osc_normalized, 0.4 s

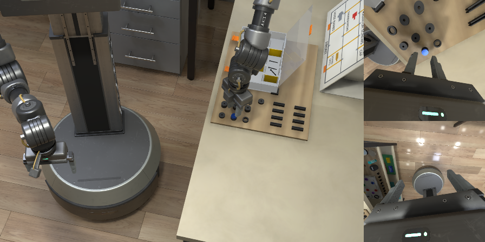R 519 -52 156, 0 0 -100, 0 -100 0, 110. L 270 533 64, 0 0 -100, 89 46 0, 34. Base. Camera 1341 258 1554, -57 5 -82, 8 100 1

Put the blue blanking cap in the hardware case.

[0.000, 0.000, 0.000, 0.000, 0.000, 0.000, -1.00, 0.002, 0.001, -0.005, 0.000, 0.000, 0.000, 0.38, 0.000, 0.000, 0.000]
